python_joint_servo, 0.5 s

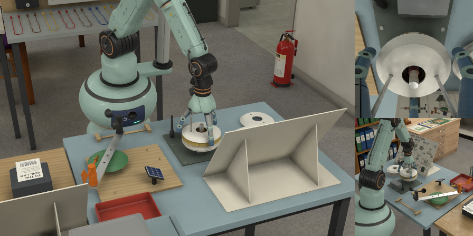R joints -22 24 111 -5 37 -35, 411 170 94, 0 0 -100, 49 87 1, 142, tips 0 -82 147, 71 41 146, -71 41 147. Torso joints 260. Base. Camera 1753 -447 979, -81 32 -49, 37 93 0
arm.servo_j([-0.377, 0.426, 1.931, -0.090, 0.640, -0.609])
arm.gripper.move(0.142)
arm.move_thumb(0.000, -0.082, 0.147)
arm.move_index(0.071, 0.041, 0.146)
arm.move_middle(-0.071, 0.041, 0.147)
torso.move(0.260)
base.move(0.000, 0.000, 0.000)

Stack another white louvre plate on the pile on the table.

arm.servo_j([-0.376, 0.436, 1.934, -0.093, 0.624, -0.605])
arm.gripper.move(0.133)
arm.move_thumb(0.000, -0.070, 0.147)
arm.move_index(0.060, 0.035, 0.146)
arm.move_middle(-0.061, 0.035, 0.147)
